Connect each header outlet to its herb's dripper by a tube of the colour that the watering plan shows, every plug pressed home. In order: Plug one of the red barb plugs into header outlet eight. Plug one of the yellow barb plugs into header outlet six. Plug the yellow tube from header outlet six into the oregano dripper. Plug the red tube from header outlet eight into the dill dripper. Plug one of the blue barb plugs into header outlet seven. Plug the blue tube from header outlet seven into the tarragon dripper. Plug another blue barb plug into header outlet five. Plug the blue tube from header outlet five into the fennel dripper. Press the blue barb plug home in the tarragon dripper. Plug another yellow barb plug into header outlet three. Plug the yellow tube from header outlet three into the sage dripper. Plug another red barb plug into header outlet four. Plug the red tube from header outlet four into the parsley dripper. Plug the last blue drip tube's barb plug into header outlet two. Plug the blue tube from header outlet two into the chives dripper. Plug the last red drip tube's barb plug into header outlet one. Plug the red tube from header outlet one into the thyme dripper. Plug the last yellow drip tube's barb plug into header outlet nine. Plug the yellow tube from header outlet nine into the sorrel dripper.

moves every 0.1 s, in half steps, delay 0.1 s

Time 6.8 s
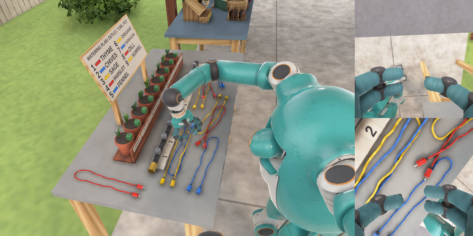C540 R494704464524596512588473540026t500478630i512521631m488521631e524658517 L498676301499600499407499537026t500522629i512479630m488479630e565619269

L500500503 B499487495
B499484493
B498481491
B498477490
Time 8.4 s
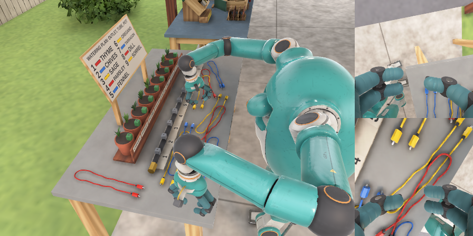C540 R512704527526596508593473527026t500478630i512521631m488521631e551659577 L491676366499600499413499550026t500522629i512479630m488479630e553619326

B497464484
B497465485
R501500499 B497468486
L501500499500498500500 B498470487
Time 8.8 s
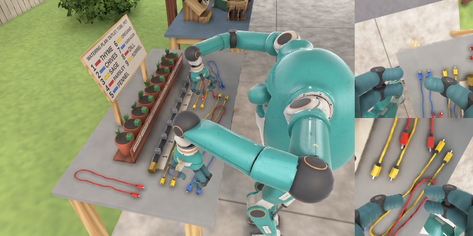C540 R520704547526596507594473522026t500478630i512521631m488521631e561659594 L491676387498600499416499554026t500522629i512479630m488479630e551619343

B498472488
B498475489
B498478491
B499481492
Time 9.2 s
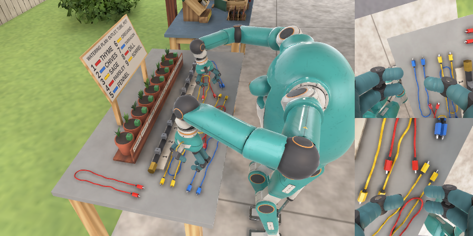C540 R526705561526596506594473519026t500478630i512521631m488521631e569659606 L492676402498600499417499556026t500522629i512479630m488479630e550619356

B499485493
B499489495
B499492497
hold
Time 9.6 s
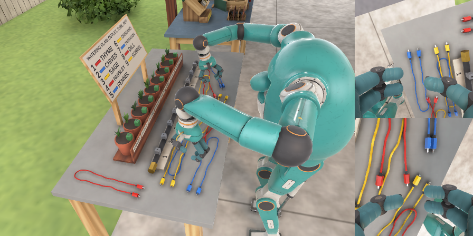C540 R530704568526596505595473517026t500478630i512521631m488521631e573659612 L493676410498600499419499558026t500522629i512479630m488479630e550619362

hold
hold
R499520496500500503500e503498503
R500544494498500504500e506496506
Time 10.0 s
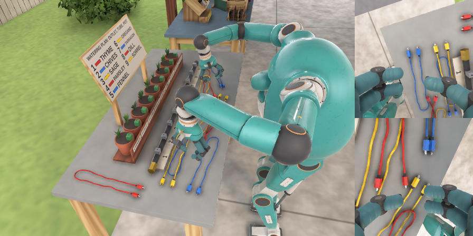C540 R530705568526596505595473517026t500478630i512521631m488521631e573658612 L493676410498600499419499558026t500522629i512479630m488479630e550619362

R500562494498498504500e507494504
R499570493498498507500e508506503
R499572493498500507500e508520500
R502568493498500504500
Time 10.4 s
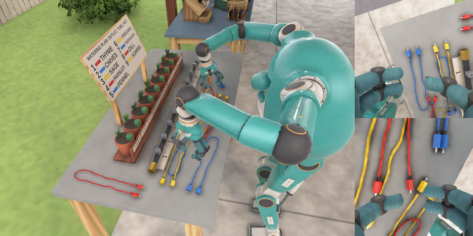C540 R530719567522597504596477518026t500478630i512521631m488521631e574660613 L493676410498600499419499558026t500522629i512479630m488479630e550620362

R500552497
R501540499
R500524500
R500514500
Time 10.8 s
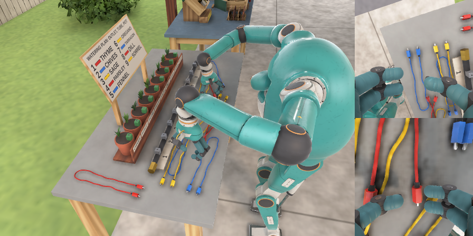C540 R530729566521598504596479518026t500478630i512521631m488521631e575664612 L493676410498600499419499558026t500522629i512479630m488479630e550619362

R494506500498500504500
R490502498498500507500
R484502498498500510500
R483502497498500510500
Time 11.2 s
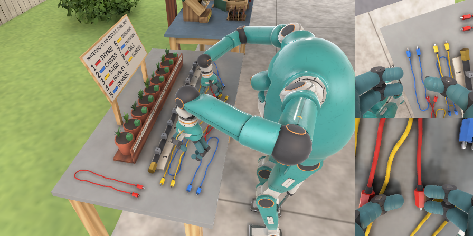C540 R528731566517598503597482518026t500478629i512521631m488521631e575665612 L493676410498600499419499558026t500522629i512479630m488479630e550619362

R486500497498500507500
R490500498500500506500
R494500500
hold
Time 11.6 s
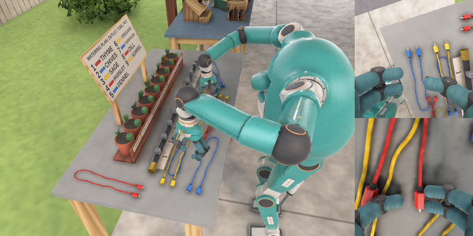C540 R525731566512599503598488518026t500478630i512521631m488521631e576665612 L493676410498600499419499558026t500522629i512479630m488479630e550619362

hold
hold
R504500502497506508500
R507498502497512517500
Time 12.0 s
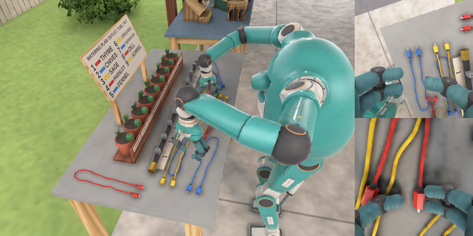C540 R525731565511599502598488518026t500478630i512521631m488521631e577665613 L493676410498600499419499558026t500522629i512479630m488479630e550619362

R508500503497512517500
R507500502498510513500
R504500502498506507500
hold
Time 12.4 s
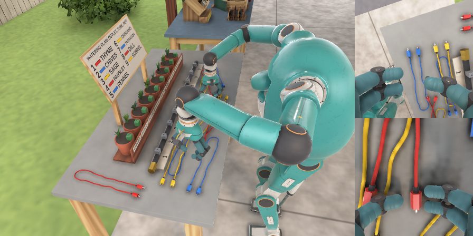C540 R527730566500600500600500510026t500478630i512521631m488521631e582665616 L493676410498600499419499558026t500522629i512479630m488479630e550619362

hold
Rt500505500i500495500m500496500
Rm500495500
Rt500505500i500494500m500495500
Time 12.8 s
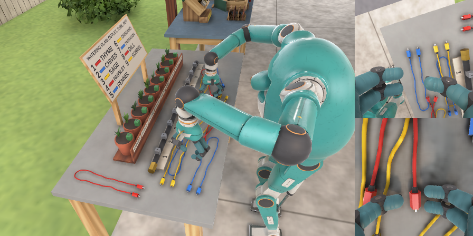C540 R527730566500600499600500509023t500480630i512519631m488520631e582665616 L493676410498600499419499558026t500522629i512479630m488479630e550619362

Rt500503500i500494500m500495500
Rt500503500i500494500m500495500
Ri500494500m500495500
Rt500503500i500494500m500495500
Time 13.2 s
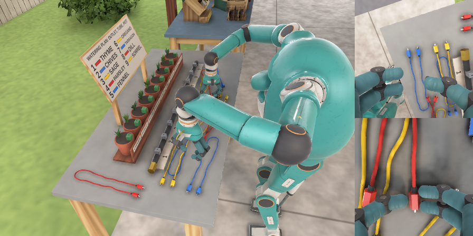C540 R527731566500600499600500509012t500484630i512512631m488514631e582665616 L493676410498600499419499558026t500522629i512479630m488479630e550619362

Rt500504500i500494500m500495500
Rt500499499i500499499m500498500
Rt500506495i500494495m500495496
Rt500513490i500489491m500490493
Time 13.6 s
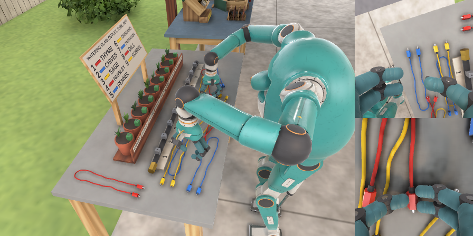C540 R527731566500600500600500510008t500484630i512510632m488511631e582665616 L493676410498600499419499558026t500522629i512479630m488479630e550619362

Rt500519487i500485490m500486491
Rm500487492
Ri500484490m500486491
hold
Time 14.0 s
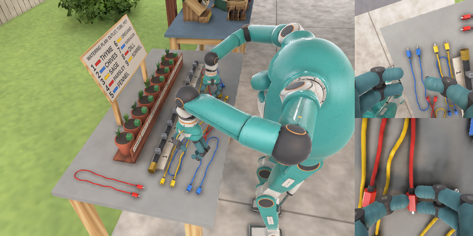C540 R527731566500600500600500510007t500485630i512510631m488510630e582665616 L493676410498600499419499558026t500522629i512479630m488479630e550619362

hold
R499482501504500502500
R496462507508498503500
R490446521520496509500
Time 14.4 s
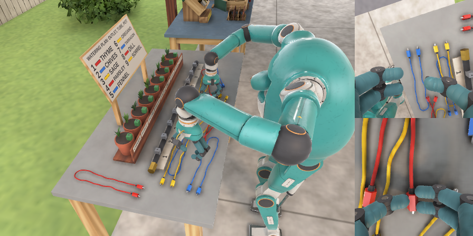C540 R526728566499600502600501510007t500486630i512510631m488510630e582663616 L493676410498600499419499558026t500522629i512479630m488479630e550619362

R484438535532492513500
R478436549548488518500
R472440563562488521500
R469450571569488523500
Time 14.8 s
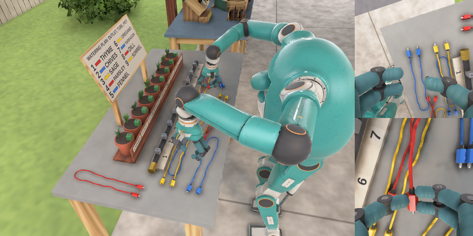C540 R522715576487595529598508518007t500486629i512509631m488510630e578655616 L493676410498600499419499558026t500522629i512479630m488479630e550619362

R467460576570488521500e471472487
R464470578572488520500e471472487
R463476580573488519500e474486484
R464480581573490519500
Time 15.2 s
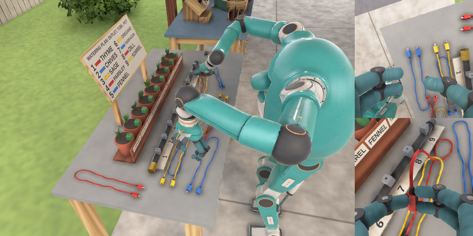C540 R514706594469564570594511532007t500486629i512509631m488510630e572650613 L493676410498600499419499558026t500522629i512479630m488479630e550619362

R464486581572494517500
R466500577563496514500
R469512571555496511500
R476526562541496508500
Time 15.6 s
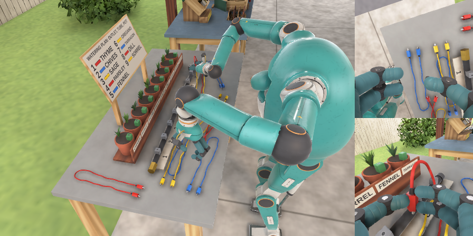C540 R506702611460519590592504540007t500486629i512509631m488510630e568654609 L493676410498600499419499558026t500522629i512479630m488479630e550619362

R480538549528498506500
R487536532517500503500
R494526517
R498512507
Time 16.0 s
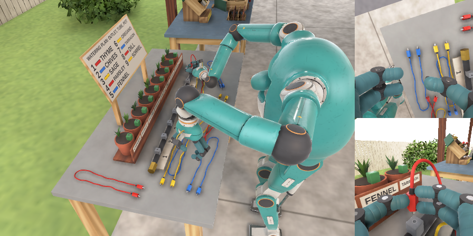C540 R502708620459500591591500541007t500486629i512509631m488510630e566660607 L493676410498600499419499558026t500522629i512479630m488479630e550619362

hold
hold
hold
R500506500
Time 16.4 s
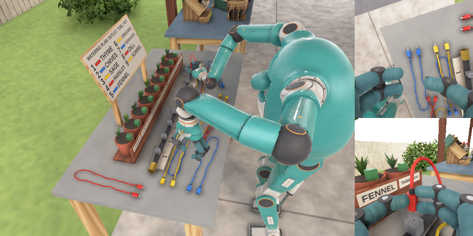C540 R502709621459500591591500541007t500486629i512509631m488510630e566660607 L493676410498600499419499558026t500522629i512479630m488479630e550619362

R500510500
R499512501
R500512503
R501512501
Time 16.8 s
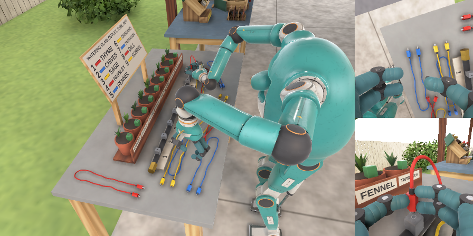C540 R502712621459500591591500541007t500486629i512509631m488510630e566662606 L493676410498600499419499558026t500522629i512479630m488479630e550619362

R500514500i500483489m500486492
R500518500
R501524499
R501528499
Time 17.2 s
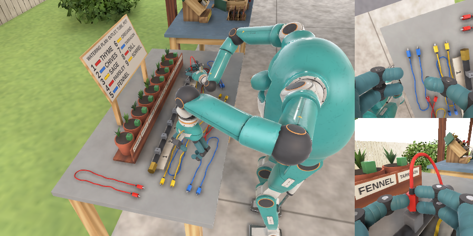C540 R502714621459499591591501541007t500486629i512509632m488510630e566664605 L493676410498600499419499558026t500522629i512479630m488479630e550619362

R501532499
R501528499
hold
R500520500
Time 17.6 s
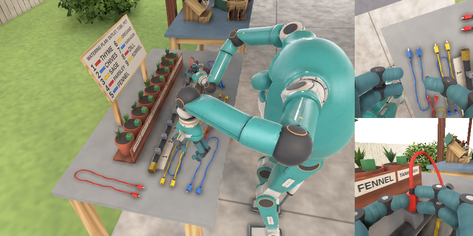C540 R502715621460498591591501540007t500486629i512509632m488510630e566665604 L493676410498600499419499558026t500522629i512479630m488479630e550619362

R501510499
hold
R501508499
hold
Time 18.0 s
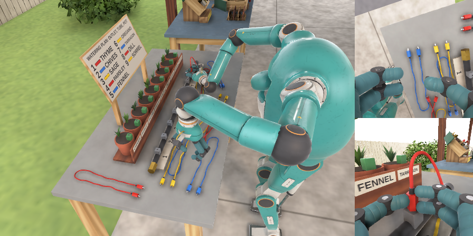C540 R502715621459500591591500541007t500486630i512509632m488510630e566664605 L493676410499600499419499558026t500522629i512479630m488479630e550620362

hold
R499502501
hold
hold
hold
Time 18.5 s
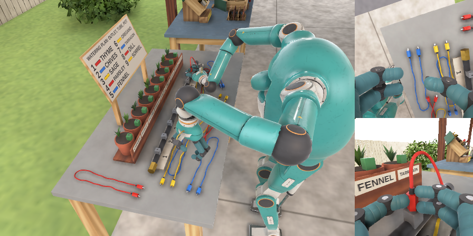C540 R502715621459500591591500541007t500486629i512509632m488510630e566664605 L493676410498600499419499558026t500522629i512479630m488479630e550619362

R500500500
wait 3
Rt500517488i500485489
Rt500509495i500492496m500493497
Rt500499500i500500501m500499500
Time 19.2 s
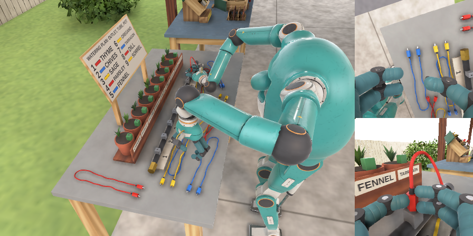C540 R502715621459500591591500541007t500486630i512509632m488510630e566664605 L493676410498600499419499558026t500522629i512479630m488479630e550619362

Rt500498500i500502500m500502500
Rt500497500i500503500m500503500
Rt500496500i500504499m500505500
Rt500492500i500511499m500510500
